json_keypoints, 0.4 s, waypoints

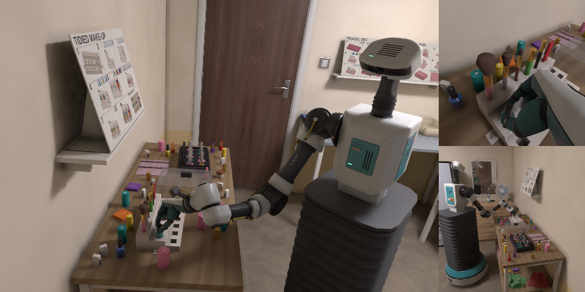R 559 -432 80, 48 -16 -86, -26 -96 4, 9, tips 15 29 124, 15 62 126, 7 45 63, -10 43 56, -22 41 51. Base. Camera 1068 272 751, -68 -62 -39, -70 71 8
{"arm": {"points": [501.3, -412.4, 184.1, 562.4, -417.8, 79.9, 554.8, -446.0, 81.0], "thumb": [15.2, 29.5, 124.2], "index": [15.2, 62.4, 126.2], "middle": [6.5, 44.9, 63.0], "ring": [-10.3, 42.9, 56.5], "little": [-21.9, 41.2, 51.1]}, "base": [0.0, 0.0, 0.000]}

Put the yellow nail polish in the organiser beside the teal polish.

{"arm": {"points": [482.1, -402.6, 203.2, 543.9, -405.8, 99.0, 535.1, -438.4, 100.3], "thumb": [15.2, 26.5, 124.2], "index": [15.2, 67.4, 125.2], "middle": [6.6, 43.5, 71.7], "ring": [-10.0, 40.0, 64.2], "little": [-21.1, 39.6, 57.0]}}
